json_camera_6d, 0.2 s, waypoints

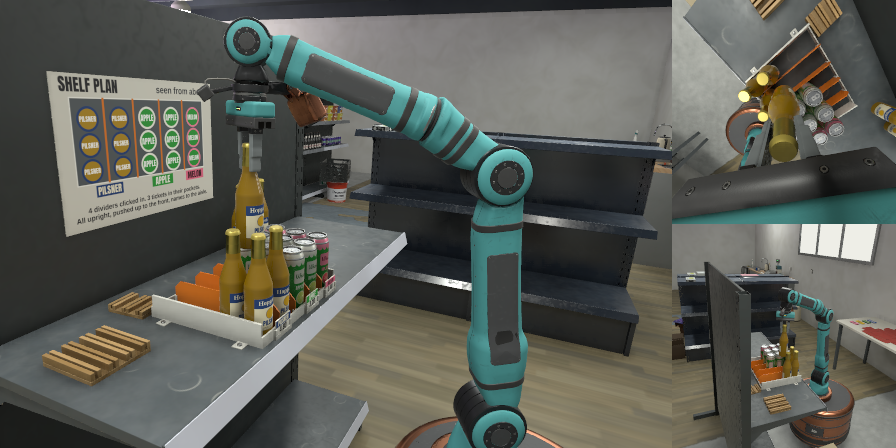R -171 -119 892, -5 96 26, -65 -23 73, 28. Base. Camera 460, 4 -96 -26
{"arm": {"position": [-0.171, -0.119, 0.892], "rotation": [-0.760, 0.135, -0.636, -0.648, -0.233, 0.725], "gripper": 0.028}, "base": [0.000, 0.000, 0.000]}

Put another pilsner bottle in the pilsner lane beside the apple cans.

{"arm": {"position": [-0.172, -0.115, 0.892], "rotation": [-0.760, 0.135, -0.636, -0.648, -0.233, 0.725], "gripper": 0.018}, "base": [0.000, 0.000, 0.000]}
